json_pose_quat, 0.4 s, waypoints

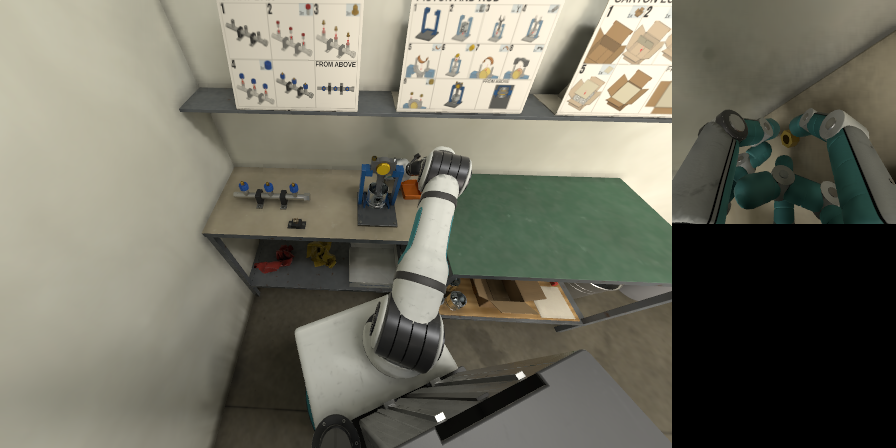R 760 -384 34, 74 21 -63, -66 42 -63, 26, tips 0 -20 146, 21 -7 147, -13 -17 93, -13 18 147, -19 -6 147. Base. Camera 13 159 772, 57 -20 -80, -33 -94 0
{"arm": {"position": [0.760, -0.384, 0.034], "rotation": [0.404, -0.518, 0.741, -0.140], "gripper": 0.026, "thumb": [0.000, -0.020, 0.146], "index": [0.021, -0.007, 0.147], "middle": [-0.013, -0.017, 0.093], "ring": [-0.013, 0.018, 0.147], "little": [-0.019, -0.006, 0.147]}, "base": [0.000, 0.000, 0.000]}

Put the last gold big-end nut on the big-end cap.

{"arm": {"position": [0.775, -0.371, 0.018], "rotation": [0.404, -0.518, 0.741, -0.141], "gripper": 0.027, "middle": [-0.013, -0.017, 0.094], "ring": [-0.012, 0.017, 0.147]}}
